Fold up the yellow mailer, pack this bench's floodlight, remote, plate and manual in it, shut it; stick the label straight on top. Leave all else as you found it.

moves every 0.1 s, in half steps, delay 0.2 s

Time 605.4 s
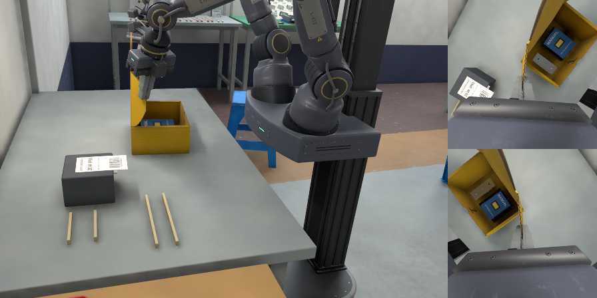C525 R438585589484594471408496539002e511491633 L454585513473594520568504573002e540495497

R522502491498536504500 L516500517503464504500
R523502489498536504500 L515500519501464503500
R522502489498536504500 L515502519501462503500
R520502488498536504500 L515502519501464503500e510484541
R519504485497536501500 L512502520501464503500
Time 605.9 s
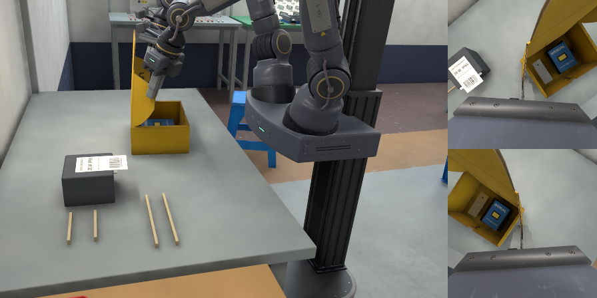C525 R444585586471593476428495569002e519487630 L458585517464593510538505592002e546490504

R519504485497538501500 L512502520501462503500
R519504485497536501500 L510502521504464502500
R517504484497536501500 L508504520504464502500
R514504485497536501500 L508504520504464502500
R515506483496536500500 L507504522504464502500
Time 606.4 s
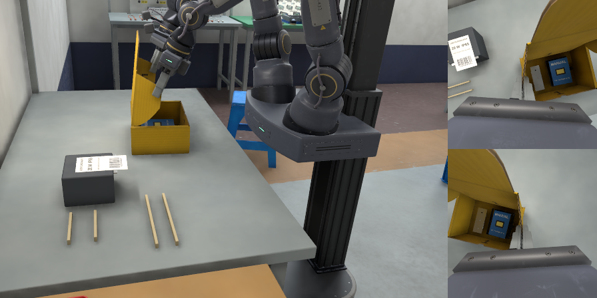C525 R448586582462591484456497590002e524485623 L460586522459591499505503600002e548487515

R517510484495534502500 L510508521504466505500
R522516487493532505500 L514514521505468507500
R527524491493526510500 L522522518503476511500
R533532497492518512500 L528530516503482515500
R533540501493508514500 L529538513503490517500
